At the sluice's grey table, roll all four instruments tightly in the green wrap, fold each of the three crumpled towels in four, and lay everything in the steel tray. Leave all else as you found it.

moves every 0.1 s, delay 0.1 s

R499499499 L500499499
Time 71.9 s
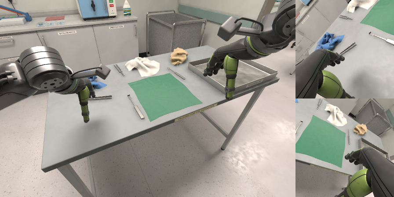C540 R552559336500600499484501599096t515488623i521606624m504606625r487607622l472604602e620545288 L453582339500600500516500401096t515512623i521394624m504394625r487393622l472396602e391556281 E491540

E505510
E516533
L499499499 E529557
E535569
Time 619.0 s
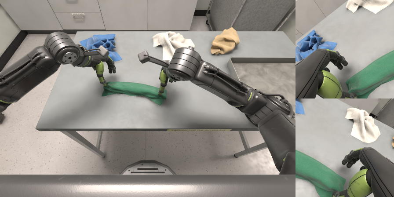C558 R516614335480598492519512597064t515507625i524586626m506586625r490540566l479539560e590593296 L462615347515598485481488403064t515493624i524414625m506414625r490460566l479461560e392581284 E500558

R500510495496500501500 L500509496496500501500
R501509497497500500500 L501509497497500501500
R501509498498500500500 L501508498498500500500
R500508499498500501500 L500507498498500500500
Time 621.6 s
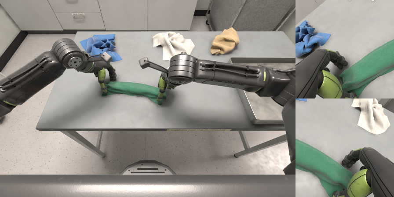C558 R516622333479596484518520596064t515507625i524586626m506587625r490540566l479539560e597573302 L461622345513597478482480404064t515493624i524414625m506414625r490460566l479461560e393583284 E500558

R500502497506500499500 L500502497506500499500
R500503496509500498500 L500503497508500498500m500496501
R500503496510500498500 L500504497509500498500
R499504496509500498500 L500504497509500498500
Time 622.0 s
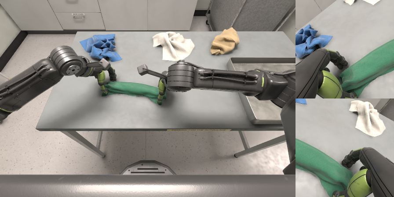C558 R516623332481598494519509598065t515507625i524586626m506587625r490540566l479539560e597575302 L461623344515598487481490402064t515493624i524414625m507414625r490460566l479461560e390584280 E500558

R500503497507500499500 L500504497507500499500
R500502498504500499500m500500501 L500503498505500499500
R500501499502500500500
R500501499m500499501
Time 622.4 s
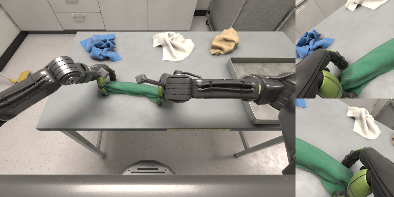C558 R515624332483599503519500598065t515507625i524586626m506587625r490540566l479539560e596577302 L461624344517598497481501402064t515493624i524414625m507414625r490460566l479461560e388586276 E500558

Rm500499500 Lm499497501
hold
Rt500503500i500496500m500495500 Lt500495500i500506500m500503501
Lm500504500
R500501499t500503500i500496500m500495500 L500502500t500495500i500506500m500505500
Rt500503500i500495500m500495500 Lt500496500i500505500m500505500
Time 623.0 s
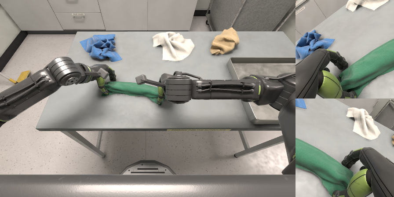C558 R515624332483598504519499598060t515509625i524583626m506585625r490540566l479539560e596577302 L461624344517598498481501402058t515489624i524418625m507415625r490460566l479461560e388586275 E500558

Rt500503500m500495500 Lt500496500i500505500m500505500
Rt500503500i500495500m500495500 Lt500496500i500505500
Rt500504500i500495500m500495500 Lt500496500i500505500m499499500
Ri500494500m500495500 Lt500496500i500505500
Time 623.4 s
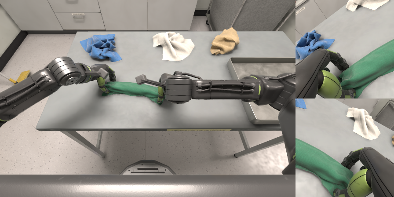C558 R515624332483598504519499598053t515512625i524578626m507581625r490540566l479539560e596577302 L461624344517598498481501402049t515485624i524424625m507418625r490460566l479461560e388586275 E500558

Rt500504500i500494500m500495500 L500501498t500496500i500505500
Rt500504500i500494500m500495500 Lt500496500i500504500m500499501
Rt500505500i500494500m500495500 Lt500496500i500504500
Rt500505500i500494500m500495501 Lt500496500i500504500
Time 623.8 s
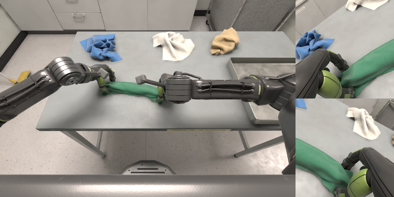C558 R515624332483598504519499598042t515516625i524571626m507576625r490540566l479539560e596577302 L461624344517598498481501402042t515481624i524430625m506417625r490460566l479461560e388586275 E500558

Rt500505500i500494500m500495501 Lt500496500i500504500
Rt500505499i500493499m500495500 Lt500496500i500505500
Rt500505500i500493500m499494500 Lt500496500i500505500
Rt500505500i500494500m499494500 Lt499496500i500505500
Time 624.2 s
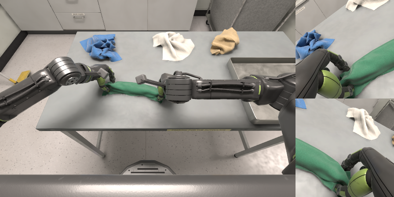C558 R515624332483598504519499598031t515522625i524564626m507571626r490540566l479539560e596577302 L461624344517598498481501402035t516476624i524435625m507417625r490460566l479461560e388586275 E500558

Rt500504500i500495500m500495500 Lt499496500i500505500
Rt500505500i500493500m500495500 Lt500496500i500505500
Rt500505500i500493499m500495500 Lt500496500i500505500
Rt500505500i500492499m500495500 Lt500496500i499506500
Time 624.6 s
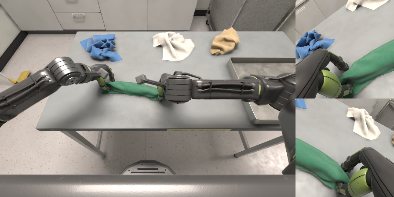C558 R515624332483598504519499598019t515527625i524558626m506565625r490540566l479539560e596577302 L461624344517598498481501402028t515472625i524440626m507417625r490460566l479461560e388586275 E500558

Rt500505500i499493499m500495500 Lt500496500i499506500
Rt500506500i499494499m500495500 Lt500496500i500506500
Rt500506500i499494499m500496501 Lt500496500i500507499
Rt500506500m500496501 Lt500496500i500507499
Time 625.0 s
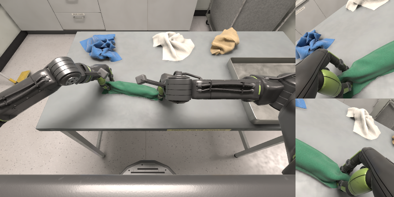C558 R515624332483598504519499598007t515533625i524551626m506559625r490540566l479539560e596577302 L461624344517598498481501402020t515467625i524446626m507417625r490460566l479461560e388586275 E500558

Rt500508499m500495500 Lt500495499
R501501499t500509499i499498499m500495500 Lt500495500
Rt500504499m500495500 Lt500494499i499503499
Rm500495500 Lt500493498i498505498m499503500l500500499
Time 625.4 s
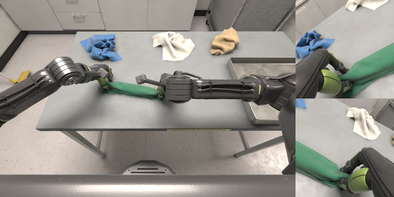C558 R515624332483598504519499598002t515535626i524549625m506553625r490540566l479539560e596577302 L461624344517598498481501402016t515465625i525451625m507417625r490460566l479461560e388586275 E500558

Rm500494500 Lt502479491i496511495m499511498r500500497l500500498
Rt501515496i499496498m499497498 Lt504468484i493517492m499517496l500500497
Rt503528490i497490496m499492495r500500498l500500498 Lt505465482i493518491m500516496r500500497
Rt505540482i494485493m498487491r500500497 Lr500500497l501499497
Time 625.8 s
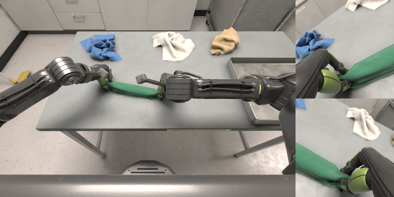C558 R515624333482598504519500598000t515533626i524548625m507549626r490540566l479539560e596577301 L461624344517598497481501402007t513461624i525452625m506427623r490460564l479461558e388586275 E500558

Rt505542480i493483492m498486491l501500497 Lt508473486r500500497
R501501499r500500497 Lt509479489m500503500r500500497l501499498
Ri492484492r500500497l501501497 Lr500500497l500500498
R502501500m498484490 L499499501t510480490l500500498
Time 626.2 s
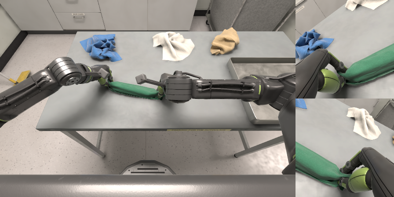C558 R515624332482598504519500598000t515536626i525548625m507550625r490540563l479539557e596577302 L462624344517598497481500402000t509448619i525451625m506434622r490460561l479460555e388586275 E500558

Rr500500497l500500498 Lm500505499r500499497l500500498
Rt505540480m498484490l500500498 Ll500499498
R502501500r500501497l500500498 Lt510480489
R502501501l500501498 L499499501r499499499l500499499
